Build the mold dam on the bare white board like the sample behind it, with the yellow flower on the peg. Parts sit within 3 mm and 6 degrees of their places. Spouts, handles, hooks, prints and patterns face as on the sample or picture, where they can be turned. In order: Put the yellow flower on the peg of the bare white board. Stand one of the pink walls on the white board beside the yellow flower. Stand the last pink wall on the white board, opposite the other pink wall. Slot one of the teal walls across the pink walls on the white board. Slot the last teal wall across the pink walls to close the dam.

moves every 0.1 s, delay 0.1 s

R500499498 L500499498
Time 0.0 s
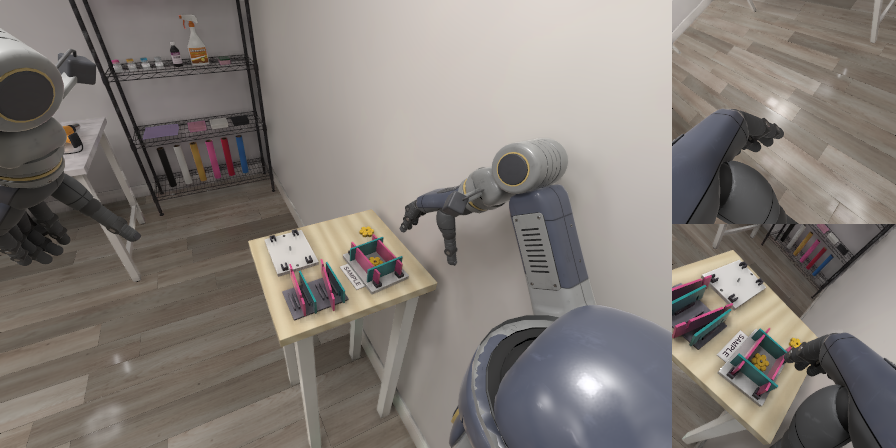C538 R544605368500600500444500583096t515488623i521606624m504606625r487607622l472604602e584612306 L419572334522596519597480488096t515512623i521394624m504394625r487393622l472396602e394541258

Le500505503
Le500513507
Le500517508
hold
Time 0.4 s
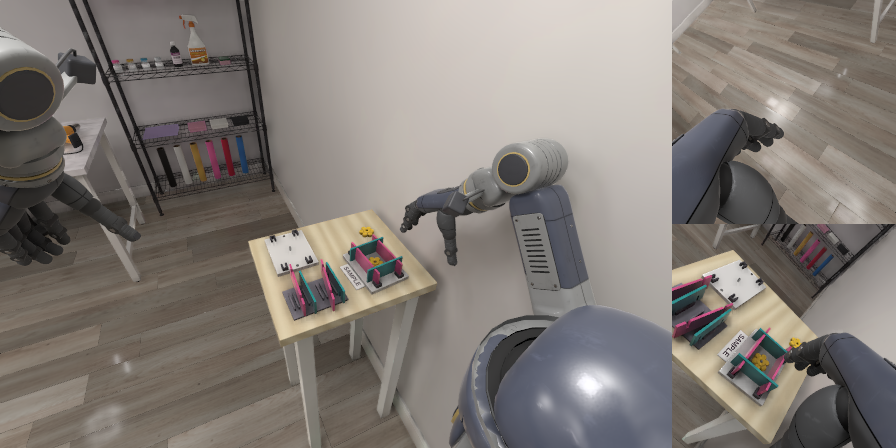C538 R544605368500600500444500583096t515488623i521606624m504606625r487607622l472604602e584612305 L419572334522596518597480488096t515512623i521394624m504394625r487393622l472396602e394546260

hold
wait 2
B502502498
B505505496
B508509493
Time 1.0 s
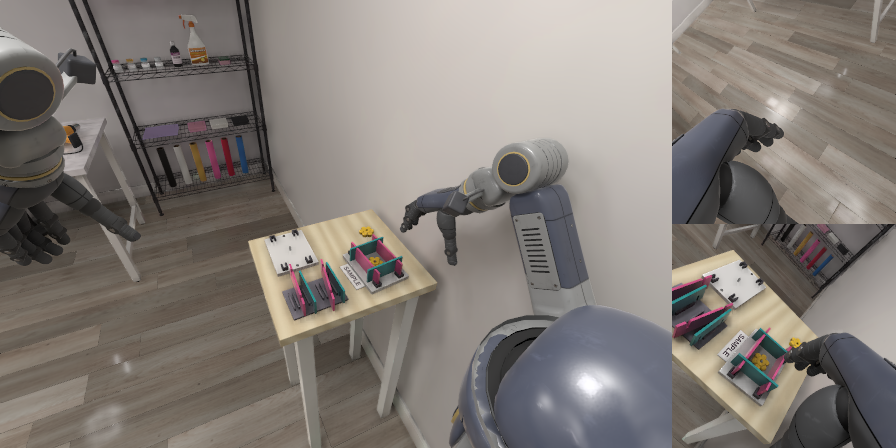C538 R544605368500600500444500583096t515488623i521606624m504606625r487607622l472604602e583612306 L419572334522596518597480488096t515512623i521394624m504394625r487393622l472396602e393546261

L497501499 B511512490
R498499499 B515516486
B519519483
B522522481
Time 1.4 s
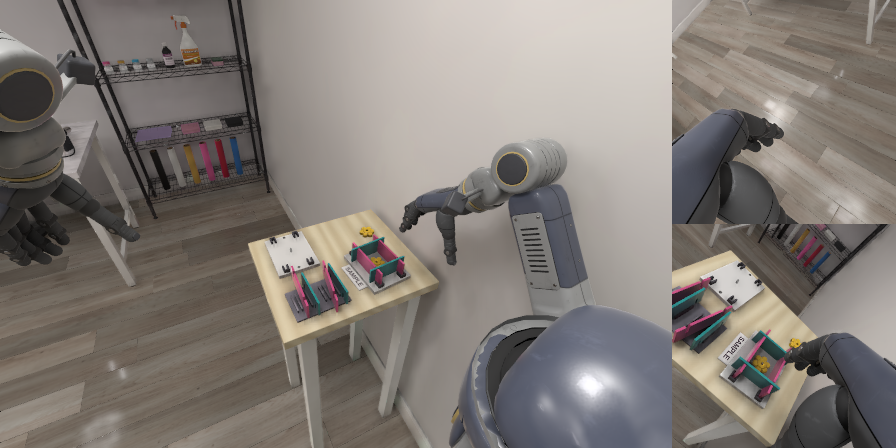C538 R544605368500600500444500583096t515488623i521606624m504606625r487607622l472604602e583612306 L418572334522596518597480488096t515512623i521394624m504394625r487393622l472396602e392546262

B524525478
B527528475
B530531472
B533534470
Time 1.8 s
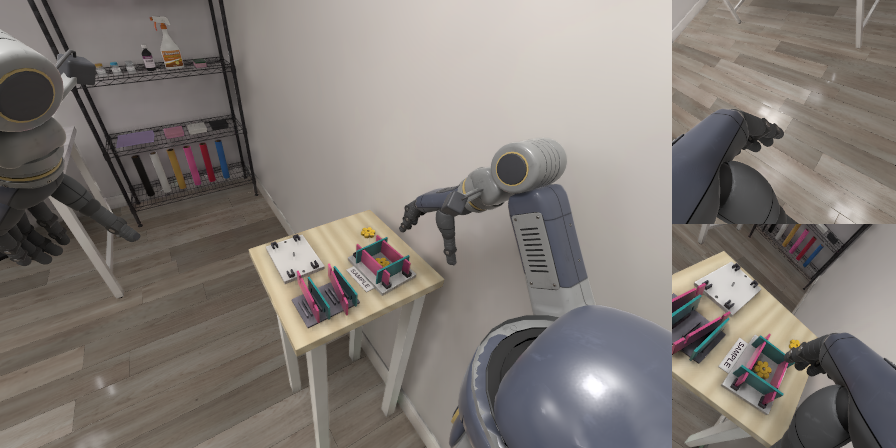C538 R544605368500600500444500583096t515488623i521606624m504606625r487607622l472604602e582612305 L419572334522596518597480488096t515512623i521394624m504394625r487393622l472396602e392546262

B536537468
B539539466
B541541464
B542543462
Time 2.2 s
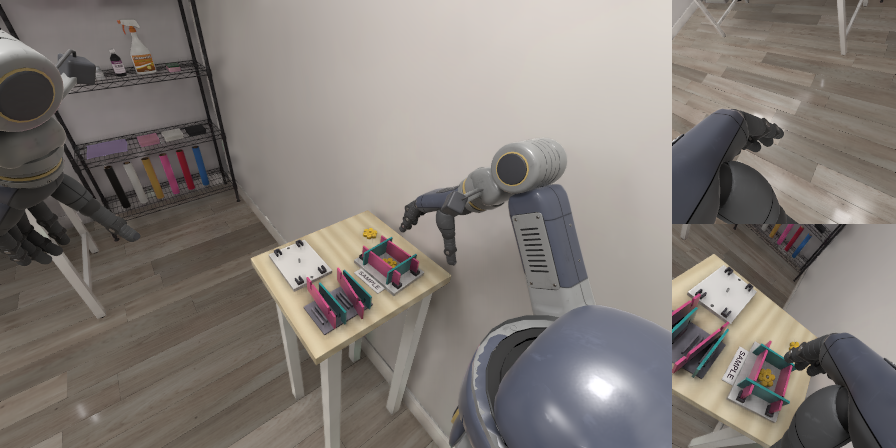C538 R544605368500600500444500583096t515488623i521606624m504606625r487607622l472604602e582612305 L419572335522596518597480488096t515512623i521394624m504394625r487393622l472396602e391546263

B544544460
B546546459
B548548458
B550549456
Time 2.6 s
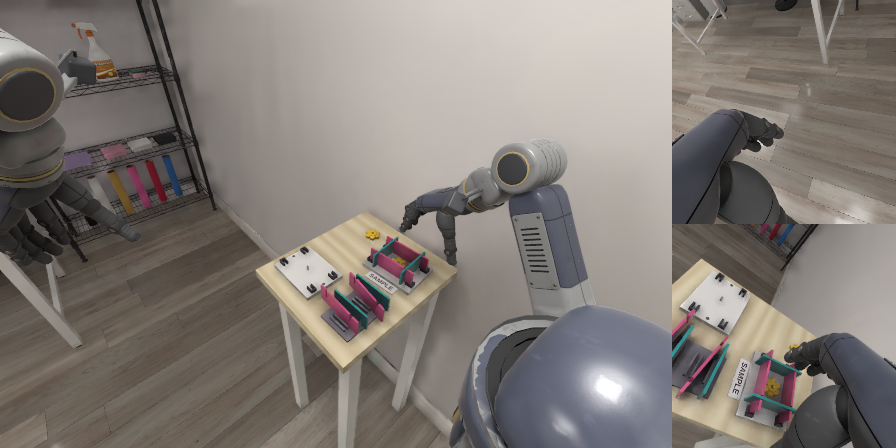C538 R544605368500600500444500583096t515488623i521606624m504606625r487607622l472604602e581612305 L419572334522596518597480488096t515512623i521394624m504394625r487393622l472396602e391546263

B551550455
B551551455
B552552454
B553552453
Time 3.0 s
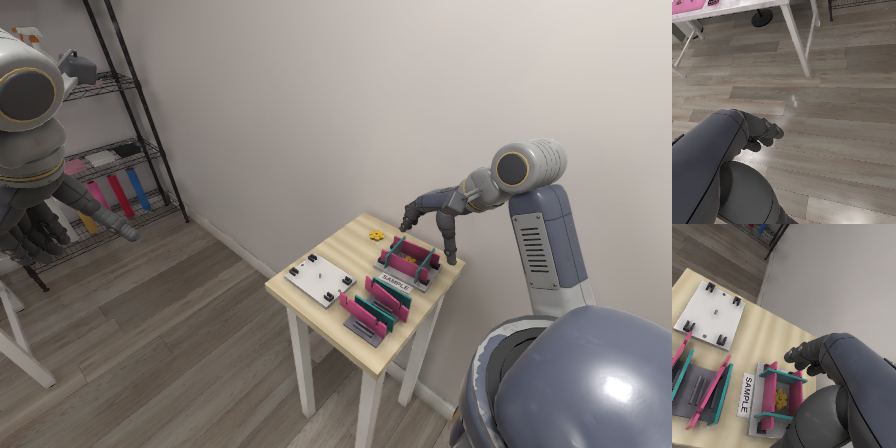C538 R544605368500600500444500583096t515488623i521606624m504606625r487607622l472604602e582612305 L419572335522596518597480488096t515512623i521394624m504394625r487393622l472396602e391546263

B553552453
B552551454
B552551454
B551551454
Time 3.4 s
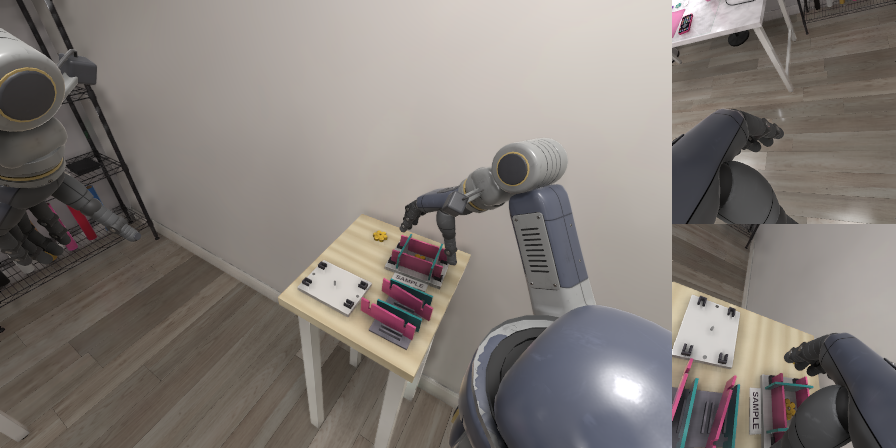C538 R544605368500600500444500583096t515488623i521606624m504606625r487607622l472604602e582612305 L419572335522596518597480488096t515512623i521394624m504394625r487393622l472396602e391546263

B551550455
B550549456
B548548457
B546547458
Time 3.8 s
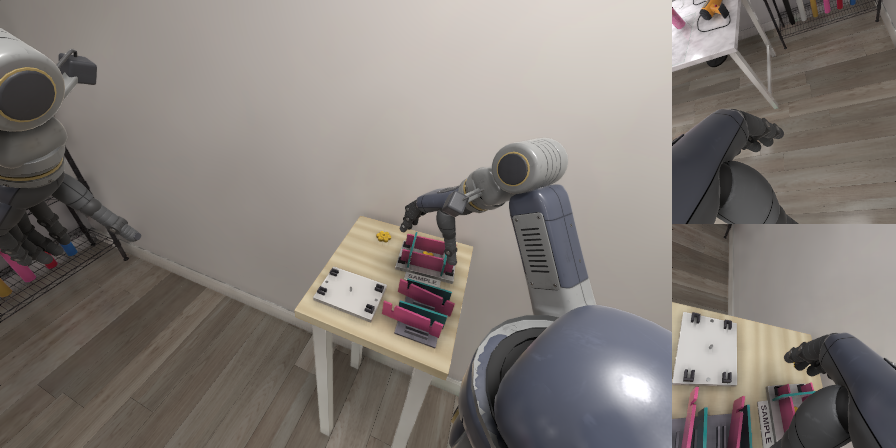C538 R544605368500600500444500583096t515488623i521606624m504606625r487607622l472604602e582612305 L419572334522596518597480488096t515512623i521394624m504394625r487393622l472396602e392546263

B545546460
B544544462
B541541464
B539539465
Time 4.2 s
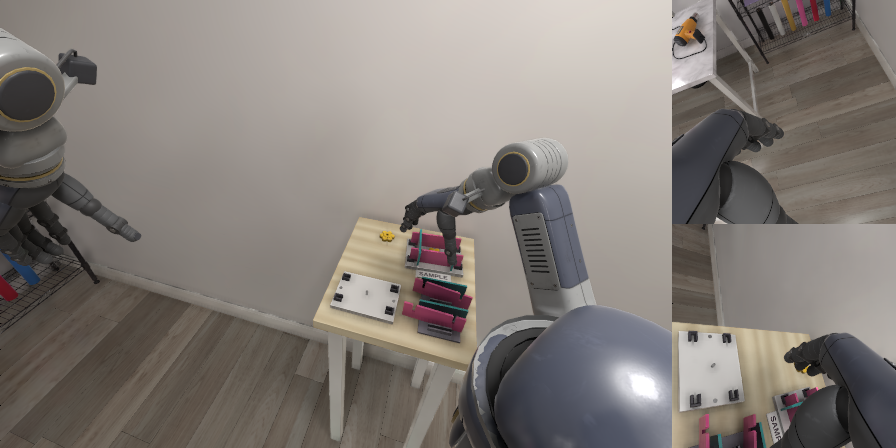C538 R544605368500600500444500583096t515488623i521606624m504606625r487607622l472604602e583612305 L419572334522596518597480488096t515512623i521394624m504394625r487393622l472396602e392546263

B536537467
B534534469
B531532472
B528529475
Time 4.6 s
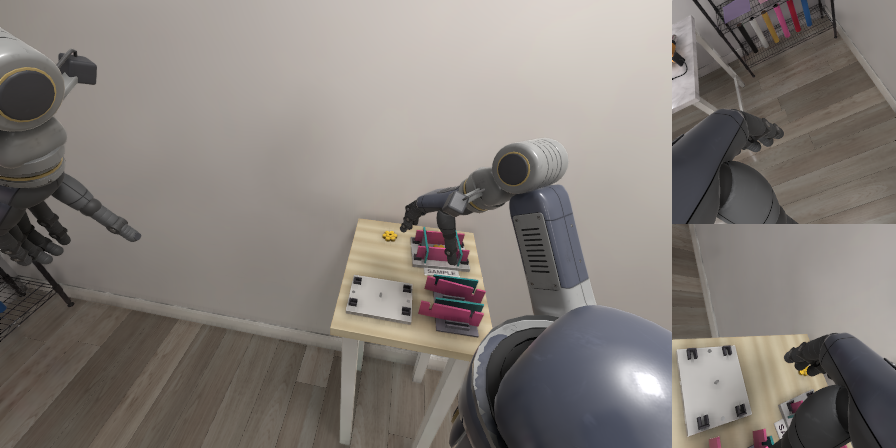C538 R544605368500600500444500583096t515488623i521606624m504606625r487607622l472604602e583612305 L419572334522596518597480488096t515512623i521394624m504394625r487393622l472396602e393546262

B525526477
B522523480
B519520483
B516516486
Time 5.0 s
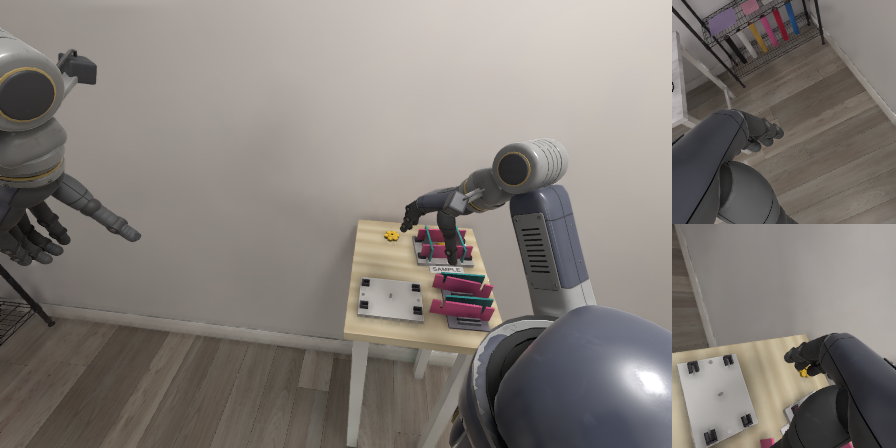C538 R544605368500600500444500583096t515488623i521606624m504606625r487607622l472604602e584612305 L419572334522596518597480488096t515512623i521394624m504394625r487393622l472396602e394546261

B512513489
B509510492
B506506494
hold
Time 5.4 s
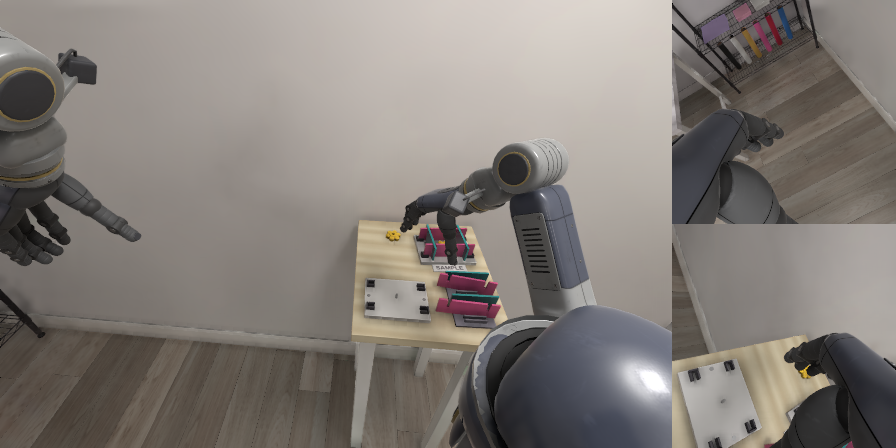C538 R544605368500600500444500583096t515488623i521606624m504606625r487607622l472604602e585612305 L419572334522596518597480488096t515512623i521394624m504394625r487393622l472396602e395546261

hold
hold
hold
hold
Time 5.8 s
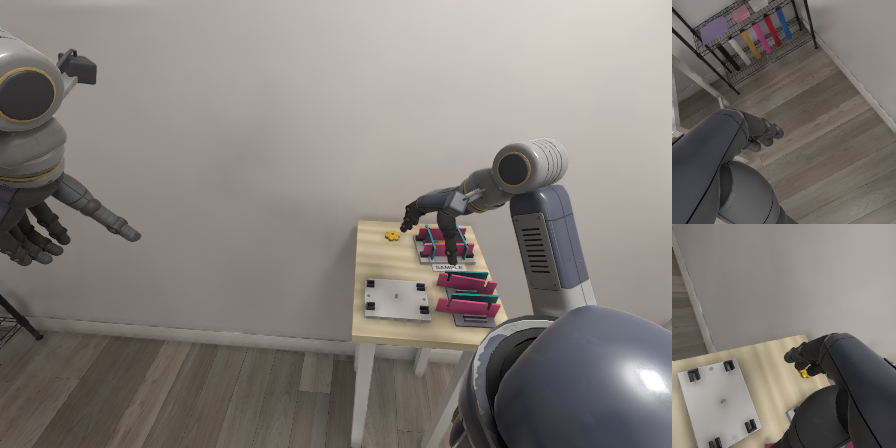C538 R544605368500600500444500583096t515488623i521606624m504606625r487607622l472604602e584612305 L419572334522596518597480488096t515512623i521394624m504394625r487393622l472396602e394546261

hold
Rm500499500
Ri498500500m500488501r500494501l500499500
Ri496500500m500457488r500467498l502482507
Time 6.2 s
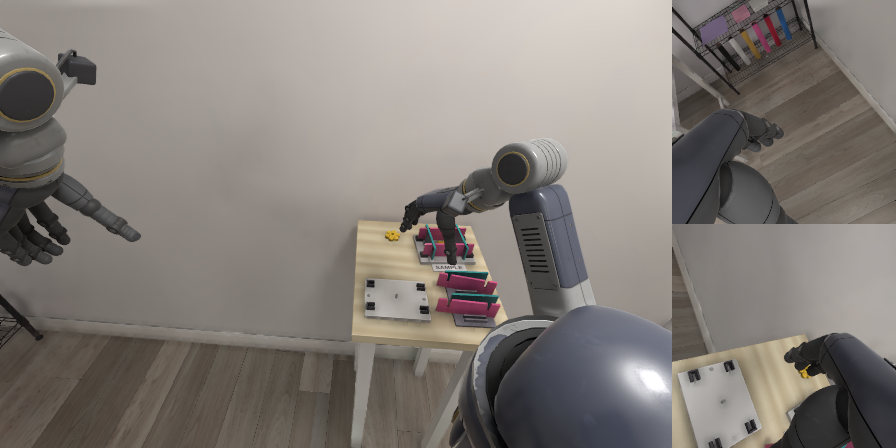C538 R544605368500600500444500583096t515488623i521606624m504606625r487607622l472604602e584612306 L419572334522596518597480488096t515512623i521394624m504394625r487393622l472396602e394546261

Ri495500500m502442464r502438474l505451500
Ri496500500m502454454r502443453l507437475
Rm502478464r503467451l505454453
Rr502492470l503481460
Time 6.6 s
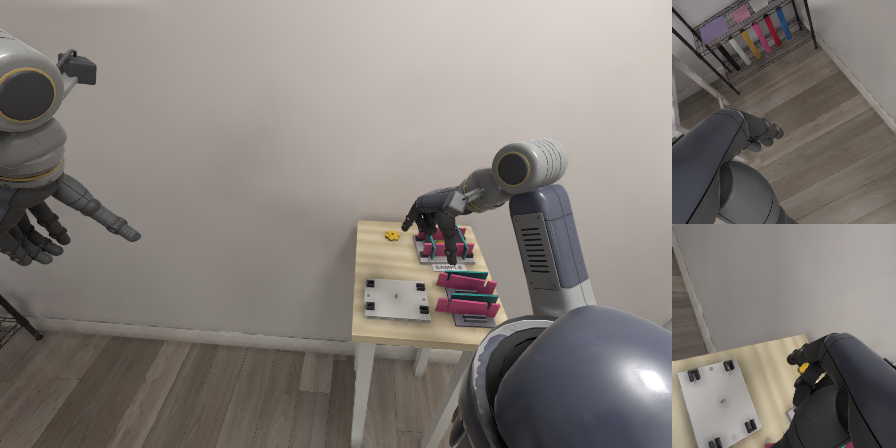C538 R544605368500600500444500583073t515488623i516605624m506546587r490543588l477546594e584612306 L419572334522596518597480488096t515512623i521394624m504394625r487393622l472396602e394546261

Rm500498493r500499490l500499479
Rm500500495l501500496
R500500502500501501500t500507501i500488501r500500496l501501496
R501502508500502502500t500512501i500483499
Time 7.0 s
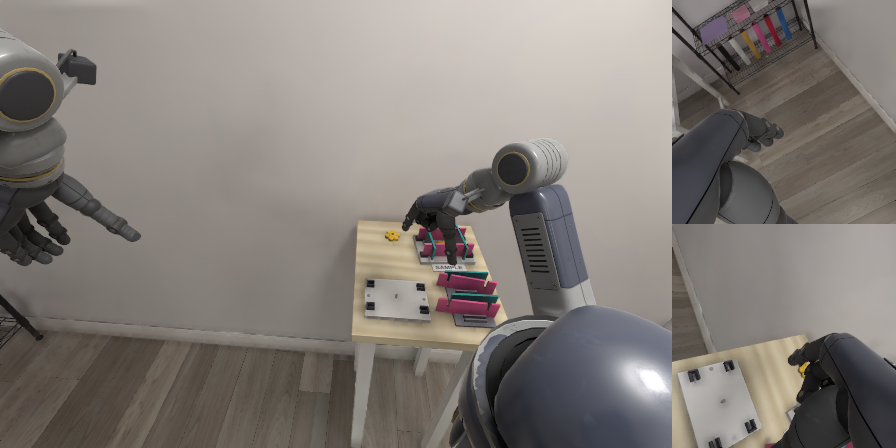C538 R544605368500600500444500583072t515488623i515605624m506544575r490540570l479538562e584612306 L419572334522596518597480488096t515512623i521394624m504394625r487393622l472396602e394546261

R502505517499505503500t500512501i500484497
R502509527498508504500t500511498i500487486
R502512535498509505500t500511492i501488484
R503513541498510507500t500513484
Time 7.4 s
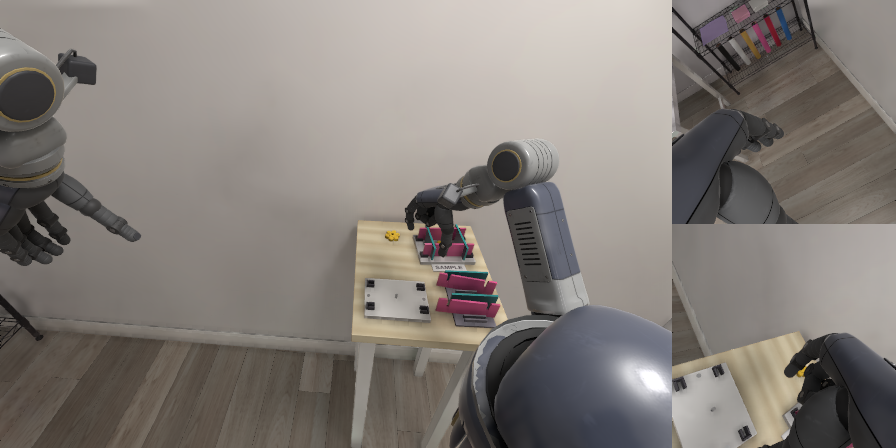C538 R545608378494600497452499588045t515503624i516582617m506544574r490540567l479539560e582612309 L419572334522596518597480488096t515512623i521394624m504394625r487393622l472396602e394546261

R504514544498512507500t500511484
R504514545499512507500t500506495 L500499498
R504514544499512507500t500508500i501492498m500500498r500501498l500500498e492492516
R504514544498513507500t499500500i500499500m500499500r500501500l500500501
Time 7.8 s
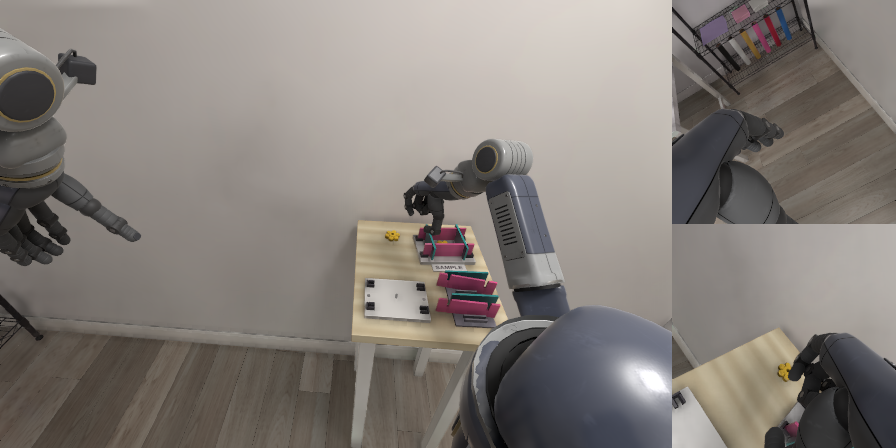C538 R546615398483598496467498594030t516515610i517577607m506544574r490540566l479539559e578610316 L419572334522596518597480488096t515512623i521394624m504394625r487393622l472396602e394546260

R504513542499512507500t500505497i500495499m500500499r500501498l500500499
R503512538499510506500t501498496i499505501m500500501r500500501l500500501
R503509531499509505500t501499497
R502506521500507504500
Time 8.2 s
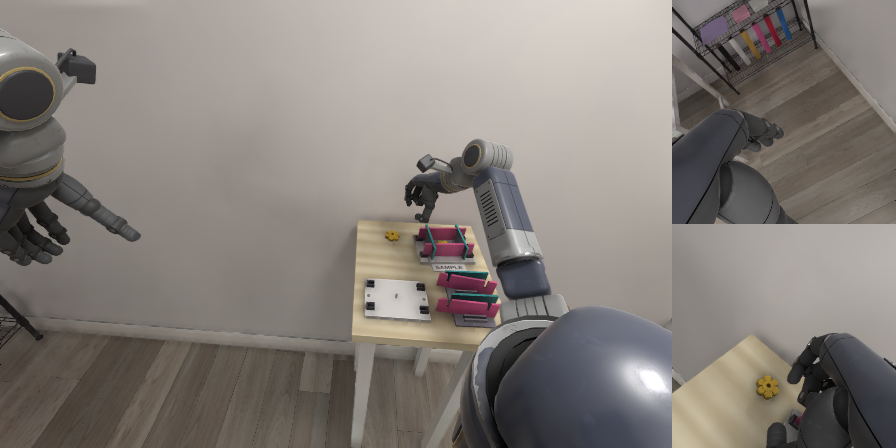C538 R548621416472596495483500599025t516519608i516574607m506544574r490540566l479539559e573605323 L419572334522596518597480488096t515512623i521394624m504394625r487393622l472396602e394546260

R501503512501504502500i500501500
hold
hold
hold
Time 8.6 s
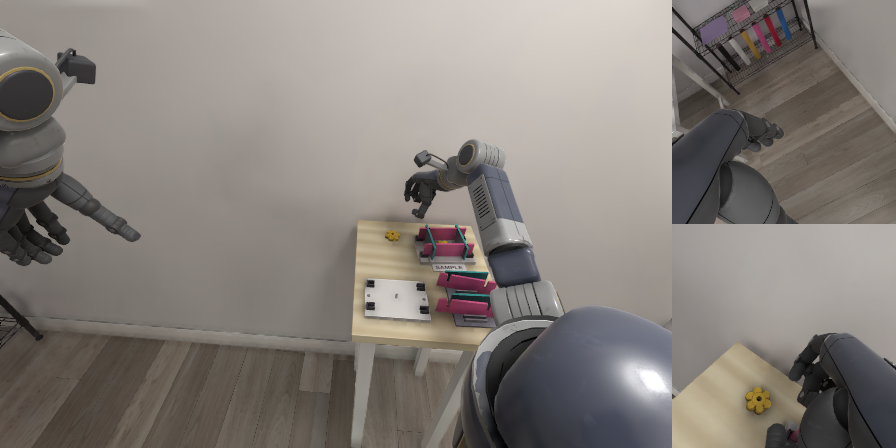C538 R548622421470595497488499599028t516517607i516577607m506544574r490540566l479539560e572604325 L419572334522596518597480488096t515512623i521394624m504394625r487393622l472396602e394546260

hold
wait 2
R500497498
hold
hold
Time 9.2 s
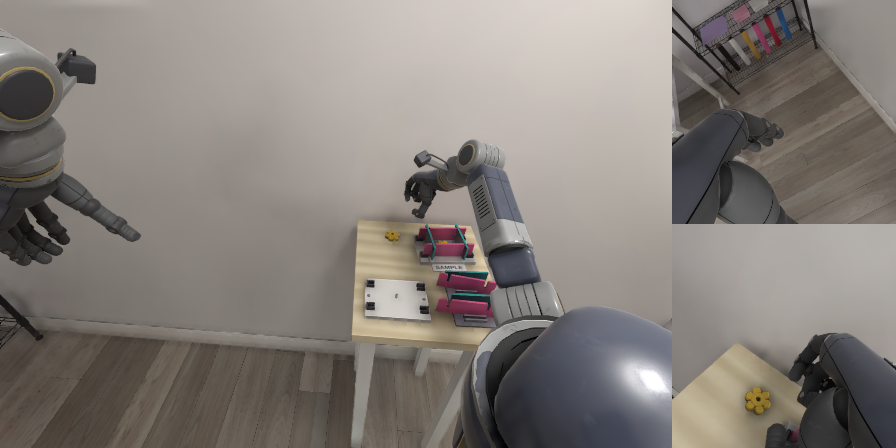C538 R548622420470595497488499599028t516517607i516577607m506544574r490540566l479539560e572604325 L419572334522596518597480488096t515512623i521394624m504394625r487393622l472396602e394546260

R499499498
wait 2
R498506501
R496514504
R494525509
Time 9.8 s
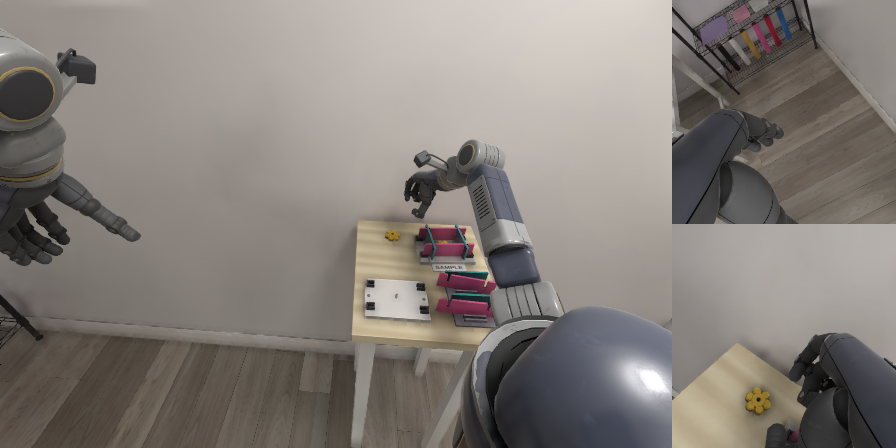C538 R548624421470595497488499599028t516517607i516577607m506544574r490540566l479539560e571605325 L419572334522596518597480488096t515512623i521394624m504394625r487393622l472396602e394546260

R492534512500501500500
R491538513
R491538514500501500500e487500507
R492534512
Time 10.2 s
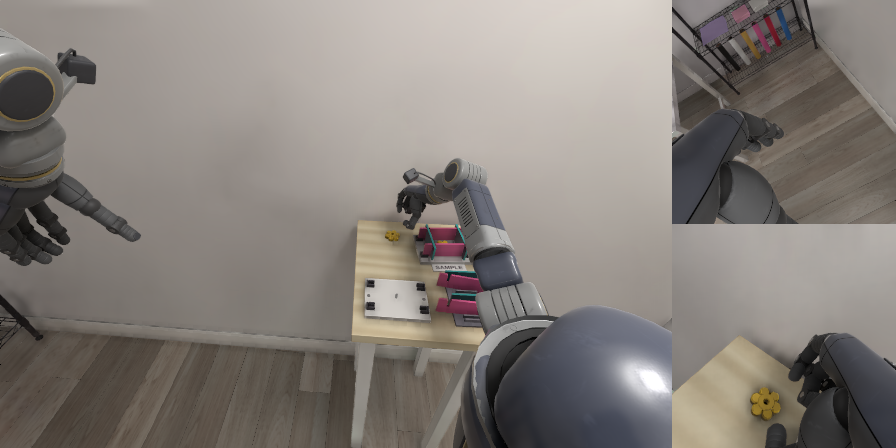C538 R544639427469595497489500599028t516517607i516577607m506544574r490540566l479539560e566607327 L419572334522596518597480488096t515512623i521394624m504394625r487393622l472396602e394546260

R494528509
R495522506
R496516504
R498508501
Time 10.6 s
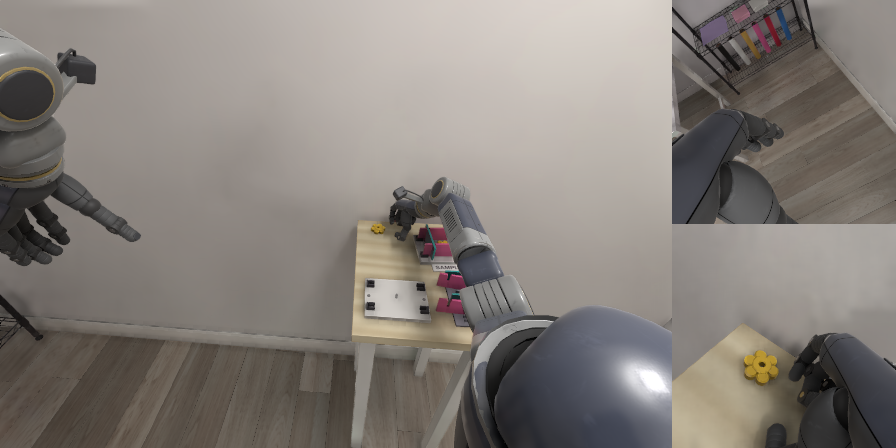C538 R542652431469595497489500599028t516517607i516577607m506544574r490540566l479539560e561606329 L419572334522596518597480488096t515512623i521394624m504394625r487393622l472396602e394546260

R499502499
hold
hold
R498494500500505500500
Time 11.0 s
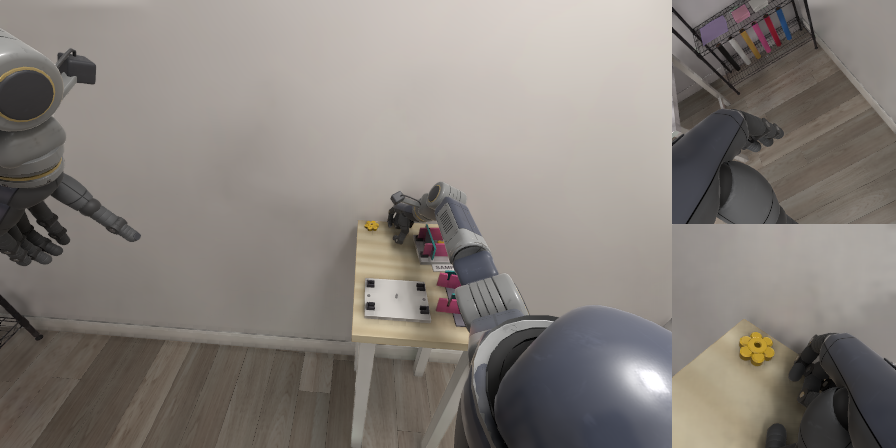C538 R542653432469595497489500599028t516517607i516577607m506544574r490540566l479539560e561606330 L419572334522596518597480488096t515512623i521394624m504394625r487393622l472396602e394546260

R497490501500509500500
R494491503500513500500
R492494505500516500500
R491496505500517500500
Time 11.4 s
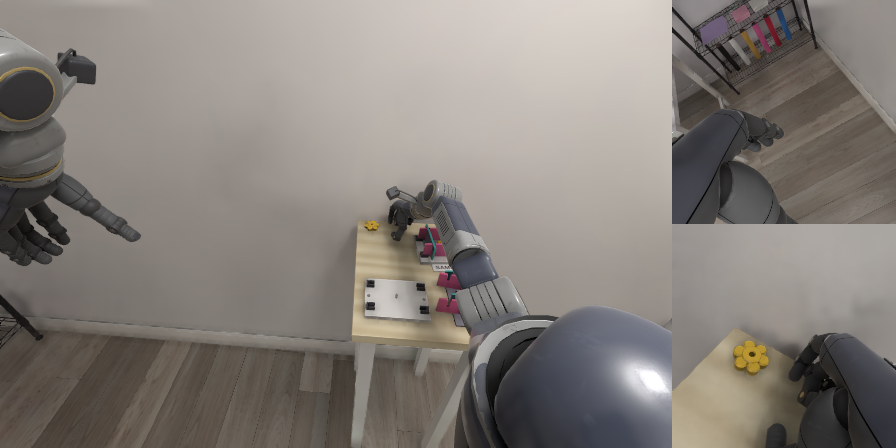C538 R540651434469595502505500600028t516517607i516577607m506544574r490540566l479539560e560608328 L419572334522596518597480488096t515512623i521394624m504394625r487393622l472396602e394546260

R493497504500517500500
R493498504501517500500
R491499505501517500500
R490499505500518500500e490495507
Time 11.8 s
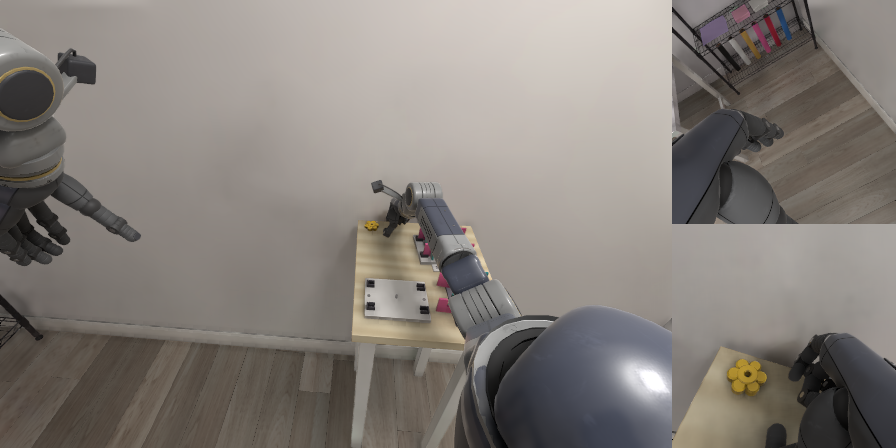C538 R537650437471595510530499595028t516517607i516577607m506544574r490540566l479539560e557610329 L419572334522596518597480488096t515512623i521394624m504394625r487393622l472396602e394546260

R491498506500518500500
R492498506500517500500
R492500504500517500500
R492499503500518500500
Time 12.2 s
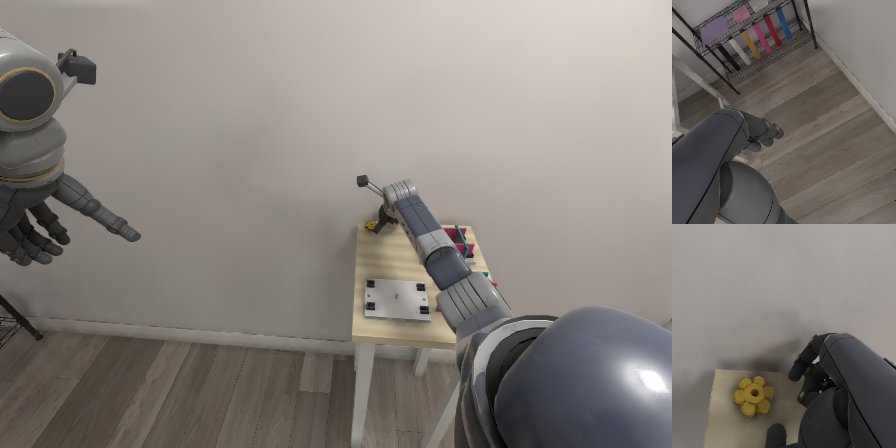C538 R533650440474595517554500584028t516517607i516577607m506544574r490540566l479539560e552607332 L419572334522596518597480488096t515512623i521394624m504394625r487393622l472396602e394546260

R493500503500518500500
R492501505500517500500
R491503506501517500500
R492504505501515500500
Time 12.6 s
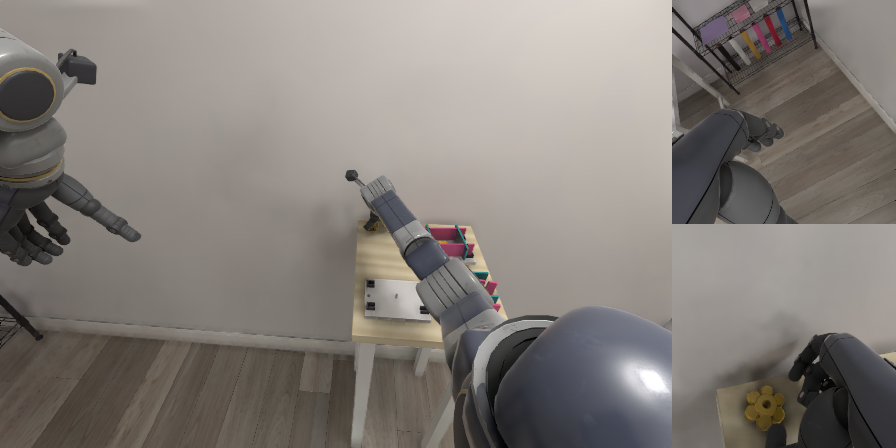C538 R530651443479595523574500567028t516517607i516577607m506544574r490540566l479539560e542602337 L419572334522596518597480488096t515512623i521394624m504394625r487393622l472396602e394546260

R494505502500512500500
R497502500500507500500
hold
hold
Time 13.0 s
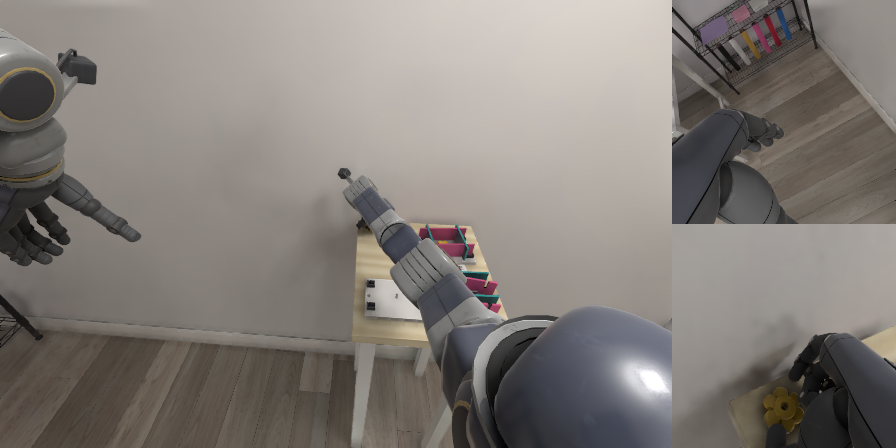C538 R528653445483595526584500555028t516517607i516577607m506544574r490540566l479539560e536597340 L419572334522596518597480488096t515512623i521394624m504394625r487393622l472396602e395546260

hold
hold
hold
R499502497500499499500
R500506496
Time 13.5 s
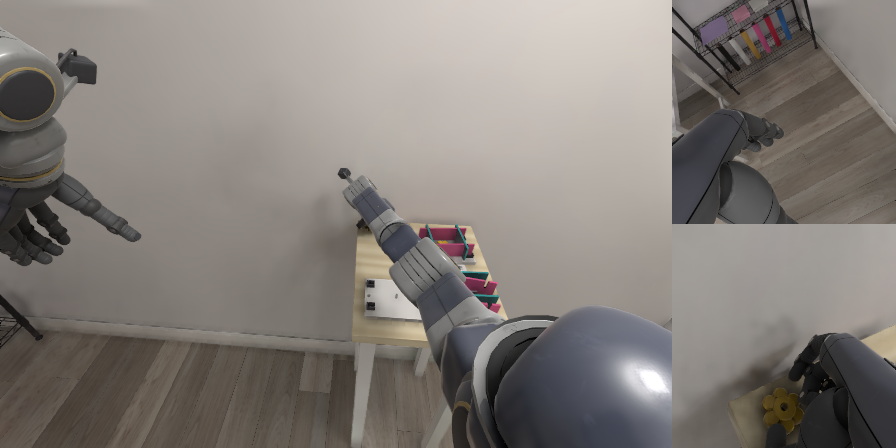C538 R528653445483595526583499555028t516517607i516577607m506544574r490540566l479539560e536598340 L419572334522596518597480488096t515512623i521394624m504394625r487393622l472396602e395546260

R500507496
R500506497
R500503497
hold
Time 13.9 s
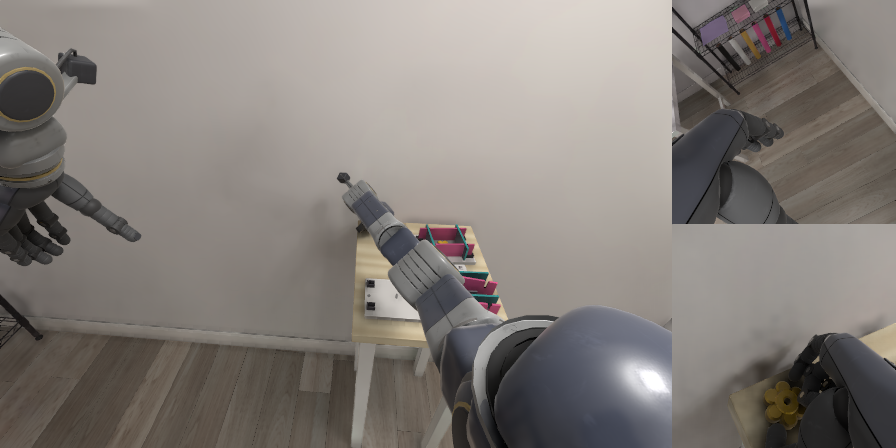C538 R528657444484595526583499556028t516517607i516577607m506544574r490540566l479539560e535599339 L419572334522596518597480488096t515512623i521394624m504394625r487393622l472396602e395546260

hold
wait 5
Rt500505500i500495500
hold
hold
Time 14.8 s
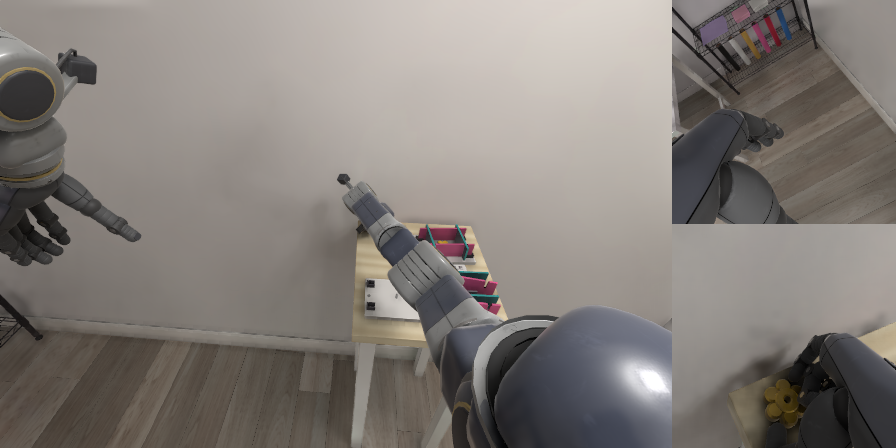C538 R528657444484595526583499556023t516520607i517573607m506544574r490540566l479539560e536599339 L419572334522596518597480488096t515512623i521394624m504394625r487393622l472396602e395546260

Rt501503500i501495500
hold
Rt500498500i500499500
Rt499501499i500498499m500500499r500500498l500500499
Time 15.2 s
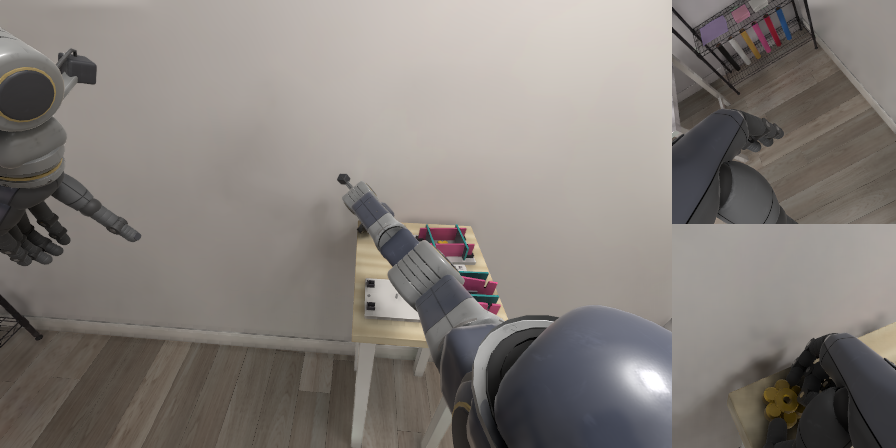C538 R528657444484595526583499556021t517521607i517570608m506544574r490540566l479539560e536599339 L419572334522596518597480488096t515512623i521394624m504394625r487393622l472396602e395546260

R500499497t500505498i501495498m500500497r500500497l501500497
R500495497t500507498i501494498
R501489496500499500500i501492497m500500497r500500497
R501482493500497500500t501507498i501492498m501500497r500500497l501500498
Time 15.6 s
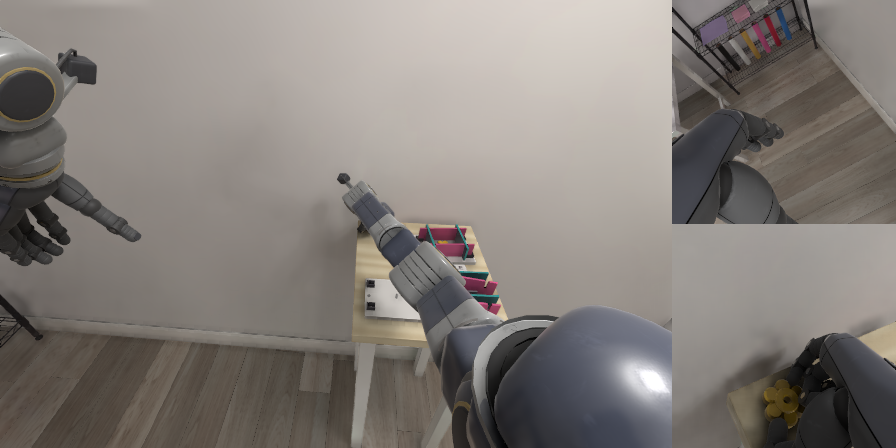C538 R528655444484595526583499556020t516522606i517570607m506544571r490540563l479539557e537600339 L419572334522596518597480488096t515512623i521394624m504394625r487393622l472396602e395546260

R501476487500493500500t501504499i501495499m501500497l500500498
R502477480500490500500t500504499m500500497r500500497l500500498
R503485475500489500500m500500497r500500497l500500498e529520484
R504492469500488500500t500505498i501494498m500500497l500501498
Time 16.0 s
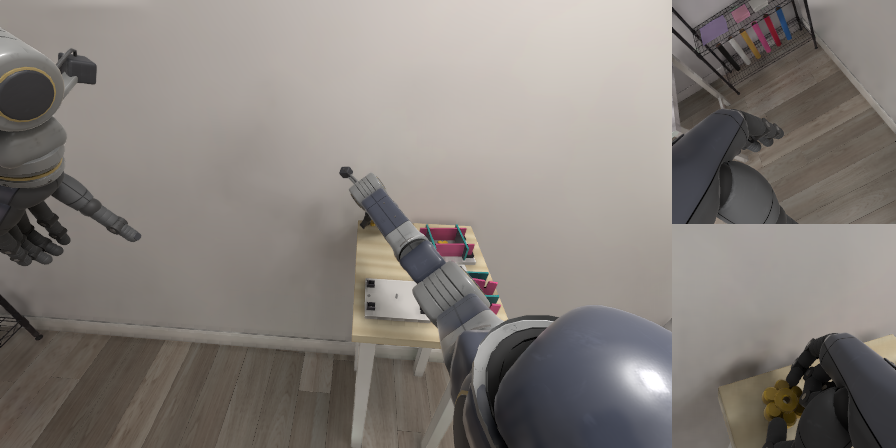C538 R529646436481595524575499567020t517522607i517570608m506544567r490540560l479539554e549608333 L419572334522596518597480488096t515512623i521394624m504394625r487393622l472396602e395546260

R504496462500486500500t500506498i501493498m500500497r500501497l500501498
R505499455500485500500t500507497i501492497m500500497l500501498
R506500450500483500500t500508498i501491497m500501498
R506499447499482500500m500501498r499501499l500501499e521527457
